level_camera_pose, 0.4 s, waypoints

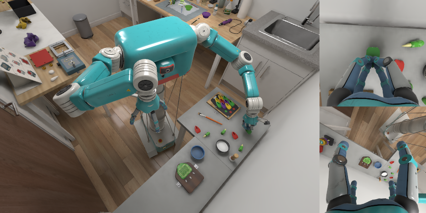R -38 527 309, 0 100 0, 89 0 46, 126, tips 0 -73 123, 72 0 123, 0 72 123, -72 0 123. L 580 908 437, 23 94 -25, -4 -25 -97, 1, tips 0 6 123, 6 0 123, 0 -9 124, -9 0 124. Base. Camera 965, 1 83 55, 100 -1 0
R490632327500600500589500546126t500500500i500500500m500500500r500500500 L645727359523594475496475403001t500500500i500500500m500500500r500500500 B500500500

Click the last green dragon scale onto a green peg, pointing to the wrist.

L625721389520595476495477403000t500492496i487500492m500514492r514500492
